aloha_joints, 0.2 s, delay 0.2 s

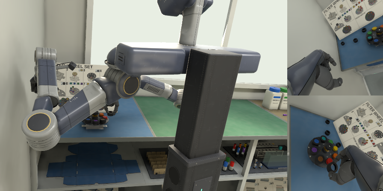R joints 8 53 -70 94 29 -80 39, 467 87 94, 0 -1 -100, 84 54 -1, 16, tips 15 24 124, 15 67 125, 6 44 67, -10 40 59, -21 39 54. L joints 102 69 -65 115 76 -84 5, 373 420 216, 0 1 -100, -100 0 0, 26, tips 15 -18 125, 15 -75 125, 7 -43 74, -10 -40 66, -22 -39 60. Torso joints 611. Base. Camera -666 556 613, 82 -48 -32, -47 -88 11
[1.777, 1.205, -1.126, 2.011, 1.325, -1.471, 0.084, 0.27, 0.015, -0.018, 0.125, 0.015, -0.075, 0.125, 0.007, -0.043, 0.074, -0.010, -0.040, 0.066, -0.022, -0.039, 0.060, 0.133, 0.930, -1.221, 1.640, 0.502, -1.396, 0.677, 0.17, 0.015, 0.024, 0.124, 0.015, 0.067, 0.125, 0.006, 0.044, 0.067, -0.010, 0.040, 0.059, -0.021, 0.039, 0.054, 0.611, 0.000, 0.000, 0.000]

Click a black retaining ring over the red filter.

[1.778, 1.206, -1.124, 2.013, 1.326, -1.473, 0.085, 0.27, 0.015, -0.019, 0.125, 0.015, -0.075, 0.125, 0.007, -0.044, 0.074, -0.010, -0.040, 0.066, -0.021, -0.039, 0.059, 0.100, 0.962, -1.202, 1.505, 0.614, -1.256, 0.486, 0.02, 0.016, 0.039, 0.121, 0.017, 0.052, 0.121, 0.006, 0.044, 0.064, -0.010, 0.041, 0.057, -0.021, 0.040, 0.052, 0.611, 0.000, 0.000, 0.000]
